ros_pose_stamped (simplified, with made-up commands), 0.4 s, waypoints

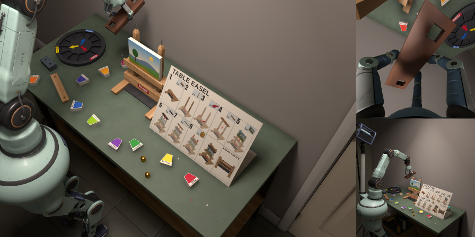R 596 112 309, 31 9 -95, -2 100 8, 57, tips 0 -46 146, 24 21 144, -24 21 145. Base. Camera -181 -908 1304, 43 39 -81, 67 -74 0
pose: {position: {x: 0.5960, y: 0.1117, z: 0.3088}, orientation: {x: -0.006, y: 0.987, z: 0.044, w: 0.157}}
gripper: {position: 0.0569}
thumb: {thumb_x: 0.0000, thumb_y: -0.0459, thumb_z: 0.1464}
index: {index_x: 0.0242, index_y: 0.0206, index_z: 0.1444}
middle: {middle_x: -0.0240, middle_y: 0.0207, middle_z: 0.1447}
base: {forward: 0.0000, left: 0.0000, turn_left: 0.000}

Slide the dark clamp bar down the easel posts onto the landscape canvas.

pose: {position: {x: 0.5815, y: 0.0713, z: 0.3704}, orientation: {x: 0.222, y: 0.957, z: 0.072, w: 0.171}}
gripper: {position: 0.0422}
thumb: {thumb_x: 0.0000, thumb_y: -0.0249, thumb_z: 0.1422}
index: {index_x: 0.0147, index_y: 0.0086, index_z: 0.1403}
middle: {middle_x: -0.0146, middle_y: 0.0083, middle_z: 0.1403}
base: {forward: 0.0001, left: 0.0001, turn_left: 0.000}
